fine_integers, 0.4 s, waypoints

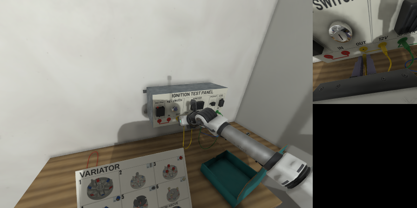R 785 -193 284, 80 16 -58, 21 -98 1, 11. Base. Camera 262 -6 633, 91 -6 -41, -7 -100 0
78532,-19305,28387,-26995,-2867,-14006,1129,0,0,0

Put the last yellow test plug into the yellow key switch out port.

79756,-18988,28387,-26995,-2869,-14011,0,42,2,7
